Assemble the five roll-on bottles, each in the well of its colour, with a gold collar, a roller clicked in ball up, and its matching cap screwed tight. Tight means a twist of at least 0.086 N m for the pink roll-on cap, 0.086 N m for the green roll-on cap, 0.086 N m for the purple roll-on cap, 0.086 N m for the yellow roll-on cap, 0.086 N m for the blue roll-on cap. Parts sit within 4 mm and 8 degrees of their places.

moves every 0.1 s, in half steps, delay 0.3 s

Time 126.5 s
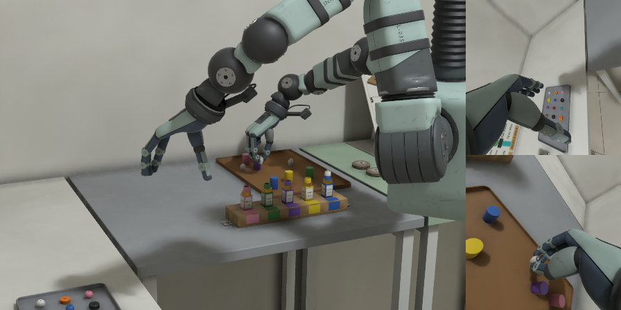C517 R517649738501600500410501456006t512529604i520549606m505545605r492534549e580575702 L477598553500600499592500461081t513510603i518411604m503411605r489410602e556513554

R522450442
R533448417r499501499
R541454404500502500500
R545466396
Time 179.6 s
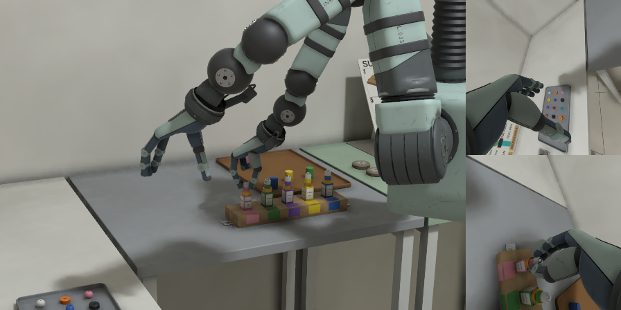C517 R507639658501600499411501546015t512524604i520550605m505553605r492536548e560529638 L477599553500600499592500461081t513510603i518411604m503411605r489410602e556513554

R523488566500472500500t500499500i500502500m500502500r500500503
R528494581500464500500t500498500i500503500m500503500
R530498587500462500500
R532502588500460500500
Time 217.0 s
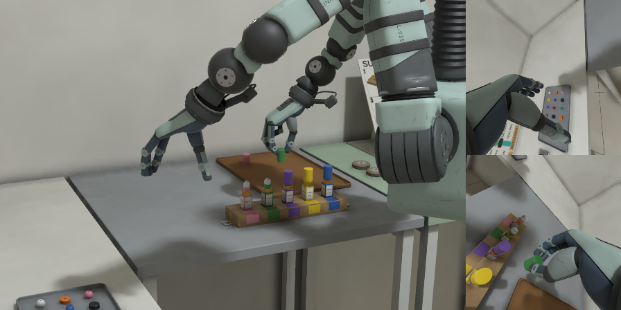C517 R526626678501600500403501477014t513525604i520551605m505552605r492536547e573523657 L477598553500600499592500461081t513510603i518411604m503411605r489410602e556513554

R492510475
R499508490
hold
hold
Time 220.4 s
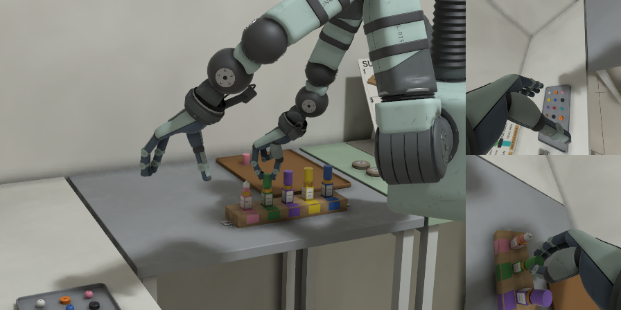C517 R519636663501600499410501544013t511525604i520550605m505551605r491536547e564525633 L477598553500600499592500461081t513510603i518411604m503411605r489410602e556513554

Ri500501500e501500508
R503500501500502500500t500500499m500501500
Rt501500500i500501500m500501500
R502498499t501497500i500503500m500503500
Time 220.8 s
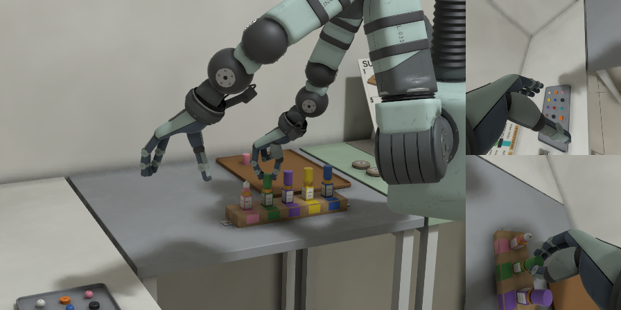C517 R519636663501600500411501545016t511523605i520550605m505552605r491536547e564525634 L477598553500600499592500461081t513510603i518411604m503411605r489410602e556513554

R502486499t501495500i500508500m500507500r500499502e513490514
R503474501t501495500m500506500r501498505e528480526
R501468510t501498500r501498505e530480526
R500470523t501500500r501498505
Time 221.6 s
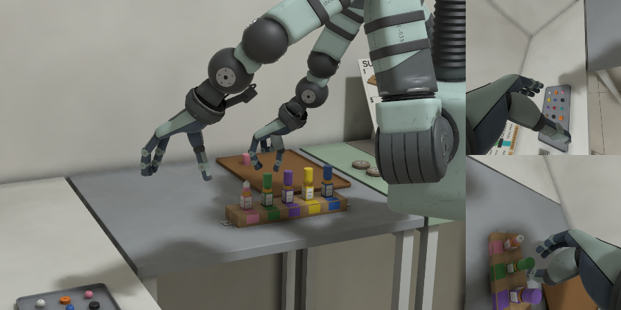C517 R519631665501600500411501546029t512518604i520559605m505560605r492534552e570521639 L477598553500600499592500461081t513510603i518411604m503411605r489410602e556513554

R491496611500506500500
R491498609500508500500
R491502609501508502500
R491504609503506501500
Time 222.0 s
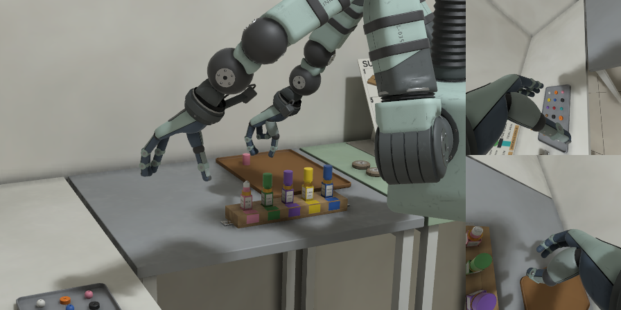C517 R516628684501600499413501549031t513518604i520561605m505561605r492534555e573522652 L477598553500600499592500461081t513510603i518411604m503411605r489410602e556513554

R490508607502506499500
R490508607500508500500
R490510607500508500500
R490514607501506502500
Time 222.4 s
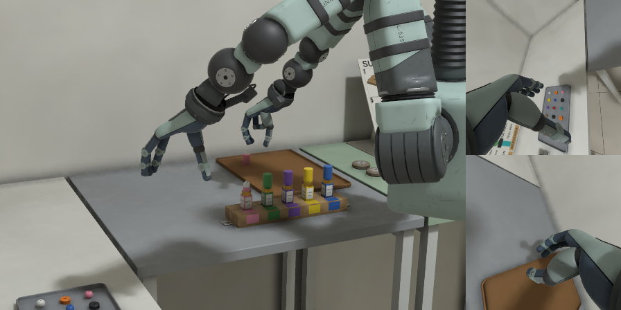C517 R514629708501600499416501554031t513518604i520561605m505561605r492534555e572528666 L477598553500600499592500461081t513510603i518411604m503411605r489410602e556513554

R490518607501506502500
R489522605501508502500
R488526601503508501500
R489532597502506499500
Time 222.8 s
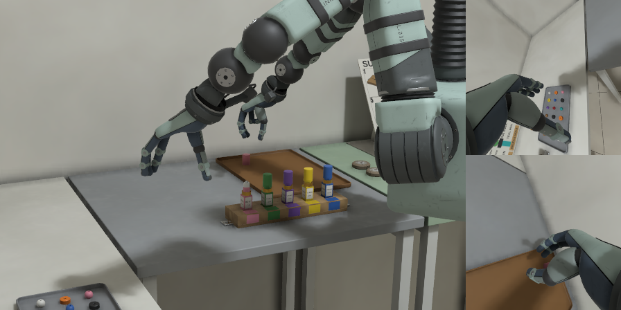C517 R512631731501600499418501558031t513518604i520561605m505561605r492534555e571538678 L477598553500600499592500461081t513510603i518411604m503411605r489410602e556513554

R492538581500504500500
R495540561501504502500
R498532537
R498522513
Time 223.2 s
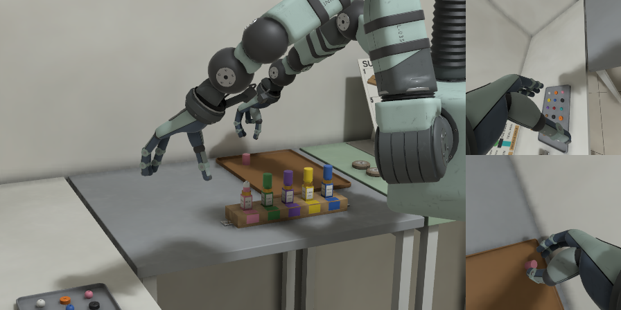C517 R510638753501600499421502562031t513518604i520561605m505561605r492534555e569555690 L477598553500600499592500461081t513510603i518411604m503411605r489410602e556513554

R500510500
hold
hold
hold
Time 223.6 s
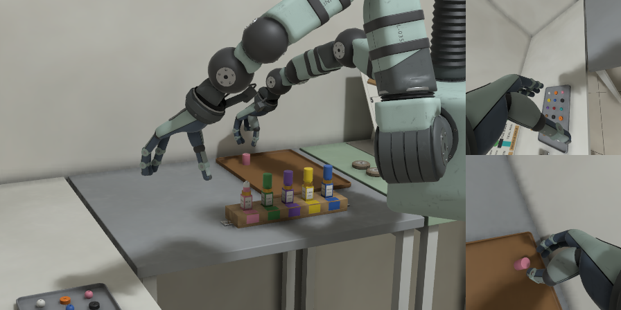C517 R509645762501600499422501563031t513518604i520561605m505561605r492534555e569570695 L477598554500600499592500461081t513510603i518411604m503411605r489410602e556513554

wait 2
R501496496
R500496494
hold
R501496496
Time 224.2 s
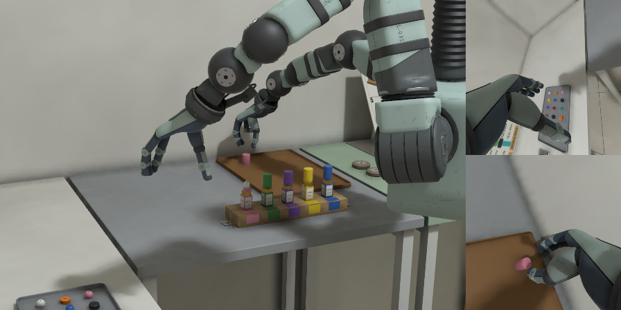C517 R509646762500600499422501563031t513518604i520561605m505561605r492534555e569570695 L477598553500600499592500461081t513510603i518411604m503411605r489410602e556513554

hold
hold
R503508497
R502520495500498500500
R502532495
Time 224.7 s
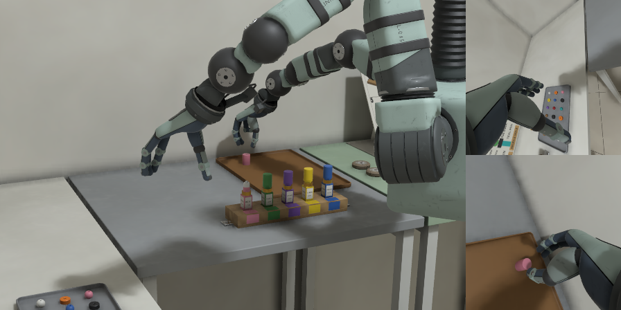C517 R509646762500600499422501563031t513518604i520561605m505561605r492534555e569570695 L477598553500600499592500461081t513510603i518411604m503411605r489410602e556513554

R501536497502498499500
R501528497
R501516497t500502500i500499500m500499500
R503506497500502500500t500505500i500495500m500495500
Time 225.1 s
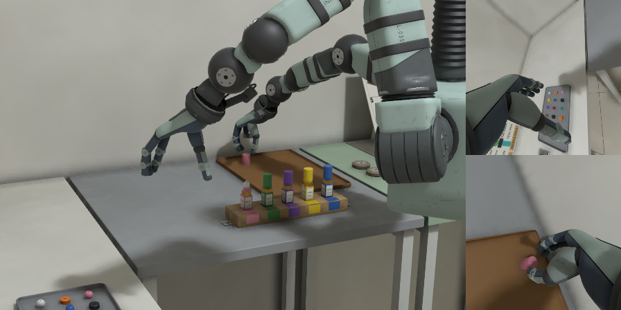C517 R509651761501600499422501562031t513518604i520561605m505561605r492534555e568573695 L477598553500600499592500461081t513510603i518411604m503411605r489410602e556513554

R503500497500504500500
Rt500504500i500495500m500495500
Rt500504500i500495500m500495500
Ri500495500m500495500
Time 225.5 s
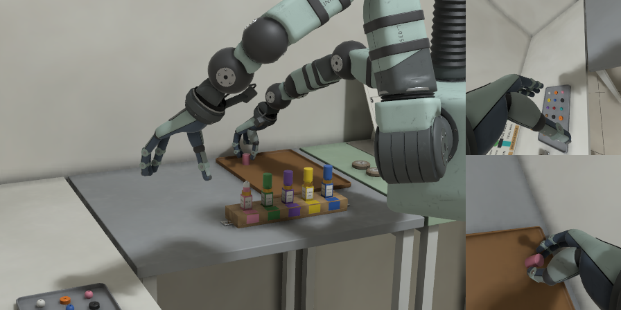C517 R509655762501600500422501563026t513520604i520559605m505558605r492534555e568576695 L477598553500600499592500461081t513510603i518411604m503411605r489410602e556513554

Rt500503500i500495500m500495500
R501494496t500499500m501500500
R501492496t500506498i500498499m500498499
R501486497t501513496i499496498m500496497r500500498
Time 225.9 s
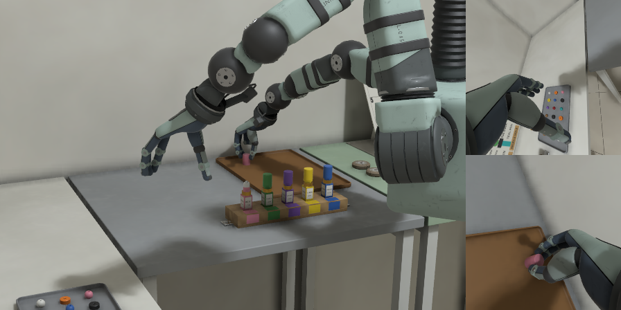C517 R509655762501600500423501563017t513523604i520553605m505553605r492534555e568576695 L477598553500600499592500461081t513510603i518411604m503411605r489410602e556513554

R503480497t501516495i499495498m500494497
R503470497t501511497m500495498r500500497
R501464497
R501468496i499494498r500500498
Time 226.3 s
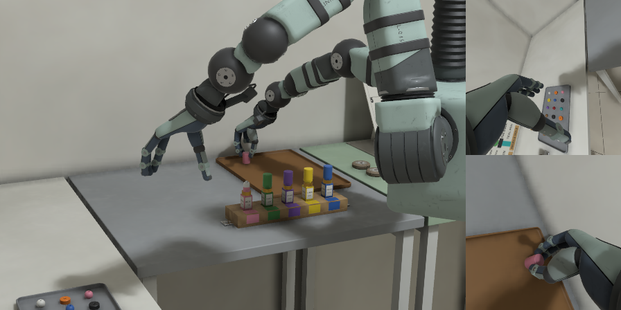C517 R509653762501600500423501563015t513525604i520552605m505552605r492534554e568575695 L477598553500600499592500461081t513510603i518411604m503411605r489410602e556513554

R501478496t501511497r500500498
Rm500494498r500500498
Rt501512497i499494498r500500498
Ri499493498r500501498
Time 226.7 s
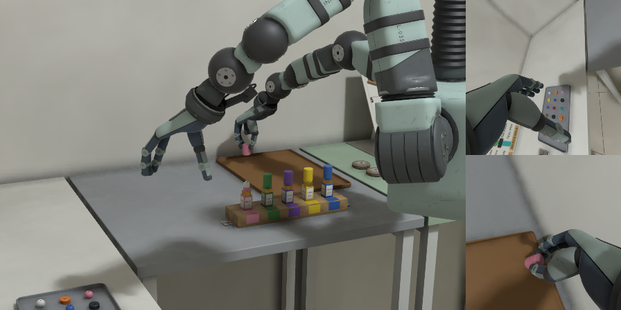C517 R509647762501600500423501563014t513525604i520552605m505552605r492534551e568571695 L477598553500600499592500461081t513510603i518411604m503411605r489410602e556513554

Rr500501498
R503494497t502513496
R502482493m499494497r500501499
R501468483501496502500t502514496r500501499
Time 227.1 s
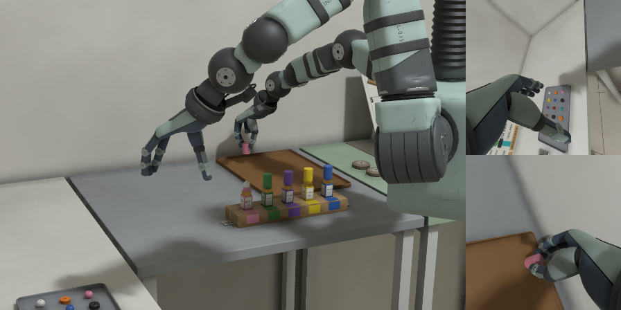C517 R509647762501600500423501563014t513525604i520552605m506552605r492534549e568570694 L477598553500600499592500461081t513510603i518411604m503411605r489410602e556513554

R500452456500488500500m499493497
R503444427500482500500i498492498r500501499
R501446404500476500500t501514495
R502456394500474500500t501515495i499492497
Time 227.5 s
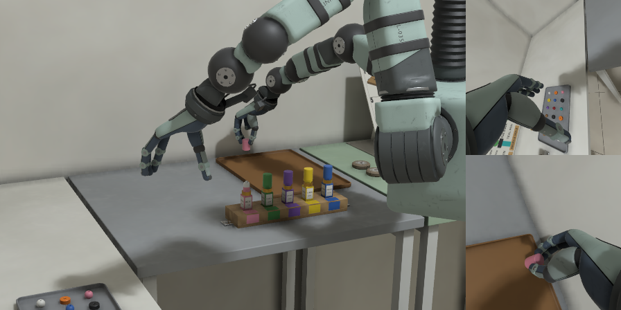C517 R509643759500600500421501562014t513526604i520552605m505551605r492535548e569566694 L477598554500600499592500461081t513510603i518411604m503411605r489410602e556513554

R501464386500472500500i499491497
R501472386499472498500
R501478384499470498500
R501480386499470498500
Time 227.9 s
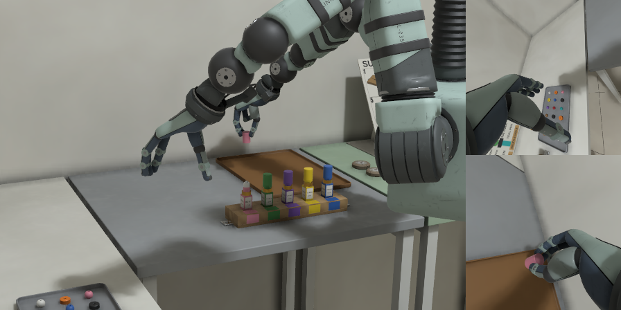C517 R508632740500600500412500547013t513526604i520552605m505551605r492536547e570548686 L477598553500600499592500461081t513510603i518411604m503411605r489410602e556513554

R501482384498470501500
R501486384498470501500
R500490382500470500500
R501492384499470498500
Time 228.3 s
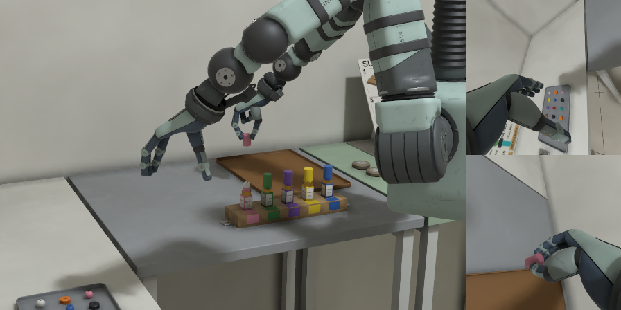C517 R508628716501600500404501527013t513526604i520552605m505551605r492536547e571535676 L477598553500600499592500461081t513510603i518411604m503411605r489410602e556513554

R501494384499470498500
R501496386500472500500
R501500384500472500500
R501504386498470501500
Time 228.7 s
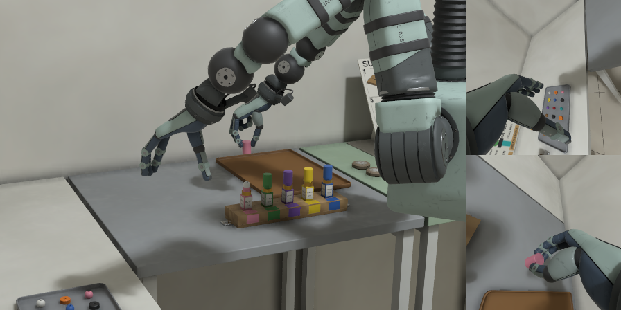C517 R508626691501600500400501505013t513526604i520552605m505551605r492536547e572528666 L477598553500600499592500461081t513510603i518411604m503411605r489410602e556513554

R500508401498474501500
R500512420500480500500
R501516447500486500500
R502516470
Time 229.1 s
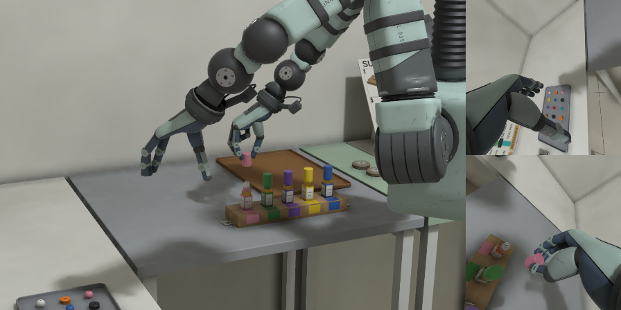C517 R507627667500600500401500485013t513526604i520552605m505551605r492536547e571524656 L477598553500600499592500461081t513510603i518411604m503411605r489410602e556513554

R502508489498496501500
hold
R503500501
hold
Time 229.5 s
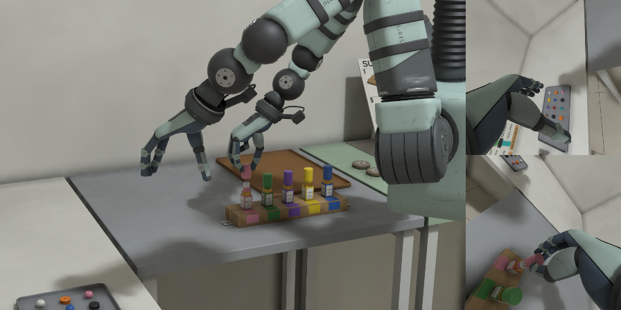C517 R507630658501600500403501476013t513526604i520552605m505551605r492536547e568525652 L477598553500600499592500461081t513510603i518411604m503411605r489410602e556513554

hold
R501502502
R501508502
R501512502
R500512500
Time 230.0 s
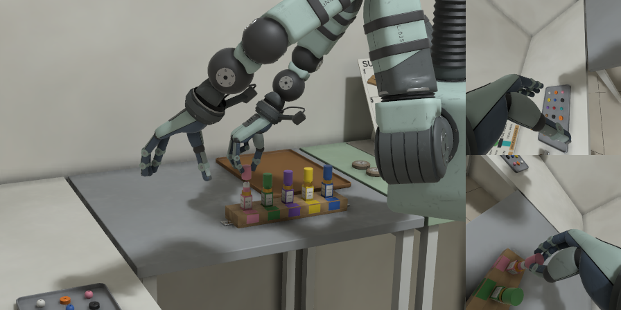C517 R507630658500600500403500476013t513526604i520552605m505551605r492536547e567525652 L477598553500600499592500461081t513510603i518411604m503411605r489410602e556513554

R502514499
R502516499
R503516501
R503514501
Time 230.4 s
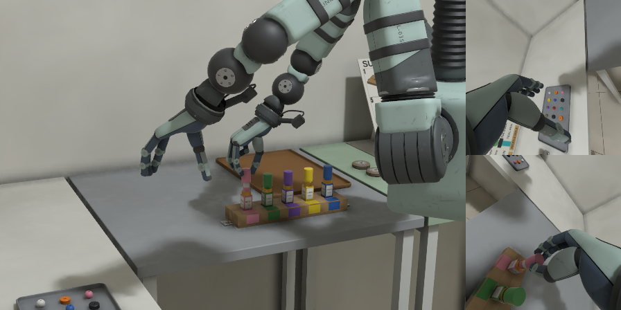C517 R507632658501600500403500476013t513526604i520552605m505551605r492536547e566527653 L477598553500600499592500461081t513510603i518411604m503411605r489410602e556513554

R503512501
R502508499500504500500
R502504499500520500500
R504502499502542499500
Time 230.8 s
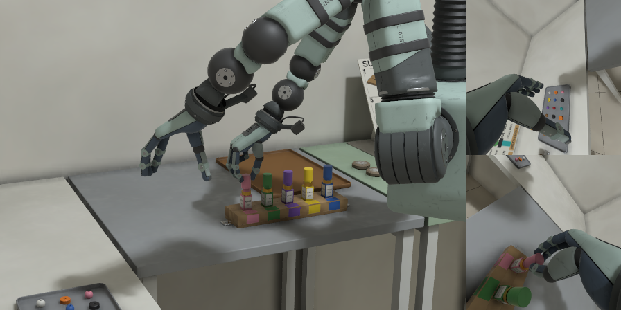C517 R507636658501600500403500476013t513526604i520552605m505551605r492536547e564529655 L477598553500600499592500461081t513510603i518411604m503411605r489410602e556513554

R504502499502566499500
R501502497500580500500e489494417
R502502499500574500500e493498441
R502502499500558500500e495502472
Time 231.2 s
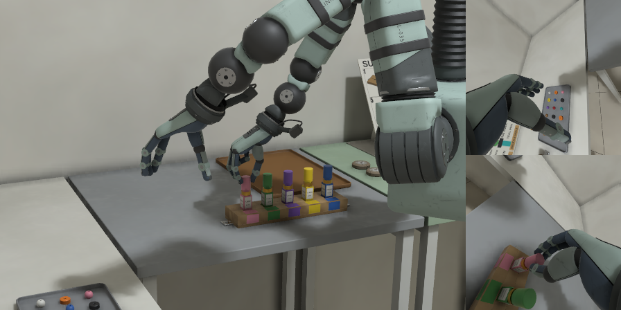C517 R507637658500600500400500490013t513526604i520552605m505551605r492536547e563528651 L477598553500600499592500461081t513510603i518411604m503411605r489410602e556513554

R503502501500534500500m501494498
hold
hold
hold
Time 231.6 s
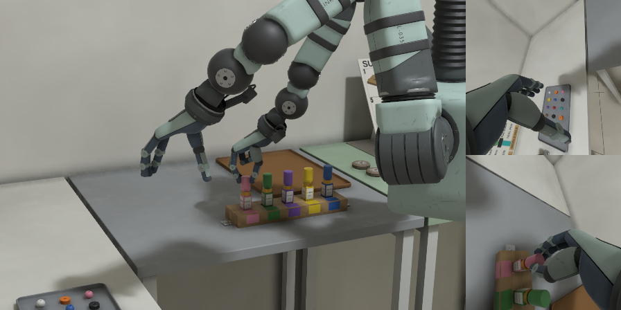C517 R507637658501600500408501539013t513526604i520552605m504551605r492536547e562527639 L477599553500600499592500461081t513510603i518411604m503411605r489410602e556513554

R504502499500502500500t501511497i498493498m500495499
R504502499500504500500t500504499i499498499m500498499
Rt500499500i500501500m499500500
Rm500501500
